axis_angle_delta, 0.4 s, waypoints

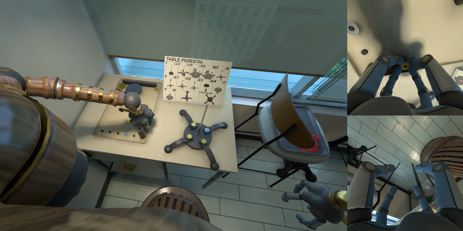R 304 -499 933, 0 0 -100, 0 100 0, 80, tips 0 -50 179, 50 0 179, 0 50 179, -50 0 179. L 500 345 885, 17 2 -98, 63 77 12, 22, tips 0 17 178, 17 0 178, 1 -25 178, -26 0 179. Base. Camera 100 21 1701, 52 17 -84, 31 -95 0

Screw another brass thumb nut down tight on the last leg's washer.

right position: 0.0 0.0 0.0; gripper: 7.9; thumb: 0.0 0.0 0.0; index: 0.0 0.0 0.0; middle: 0.0 0.0 0.0; ring: 0.0 0.0 0.0
left position: 0.0 0.0 0.7; gripper: 0.7; thumb: 0.0 -0.4 -0.3; index: -0.6 0.0 -0.3; middle: -0.1 0.7 -0.4; ring: 0.8 0.0 -0.4
base: 0.0 0.0 0.0
